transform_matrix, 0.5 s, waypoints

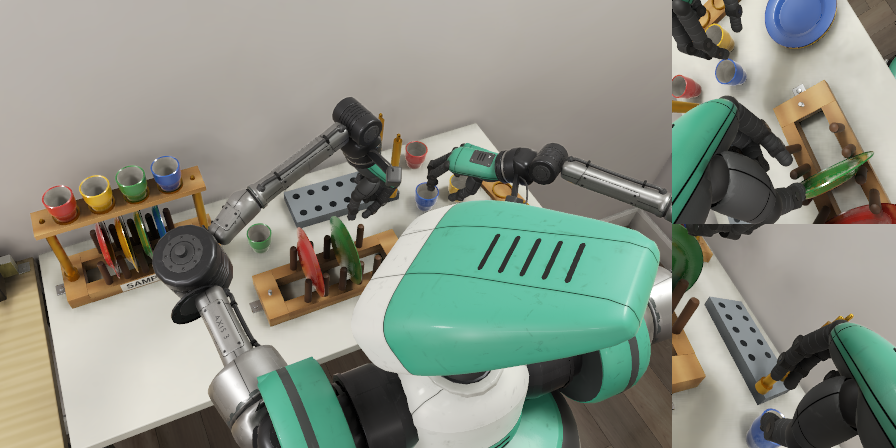R 461 -236 986, 27 21 -94, 72 61 34, 29, tips 15 25 124, 23 69 126, 6 69 126, -10 40 66, -21 39 59. L 435 -41 1034, -5 43 -90, -12 89 43, 9, tips 15 -30 125, 15 -63 125, 7 -44 74, -10 -40 66, -21 -39 59. Base. Camera -203 291 1946, 55 -25 -80, -39 -92 2
right matrix: -0.643 0.717 0.269 0.461 0.766 0.606 0.213 -0.236 -0.011 0.343 -0.939 0.986; gripper: 0.029; thumb: 0.015 0.025 0.124; index: 0.023 0.069 0.126; middle: 0.006 0.069 0.126; ring: -0.010 0.040 0.066; little: -0.021 0.039 0.059
left matrix: -0.992 -0.120 -0.049 0.435 -0.129 0.894 0.430 -0.041 -0.008 0.432 -0.902 1.034; gripper: 0.009; thumb: 0.015 -0.030 0.125; index: 0.015 -0.063 0.125; middle: 0.007 -0.044 0.074; ring: -0.010 -0.040 0.066; little: -0.021 -0.039 0.059
base: 0.000 0.000 0.000

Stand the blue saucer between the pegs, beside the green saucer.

right matrix: -0.643 0.717 0.270 0.460 0.766 0.605 0.218 -0.240 -0.007 0.347 -0.938 0.985; gripper: 0.030; thumb: 0.016 0.025 0.124; index: 0.023 0.069 0.125; little: -0.022 0.039 0.059
left matrix: -0.992 -0.120 -0.047 0.433 -0.128 0.891 0.435 -0.046 -0.010 0.437 -0.899 1.035; gripper: 0.008; little: -0.022 -0.040 0.059
base: -0.027 -0.084 0.000
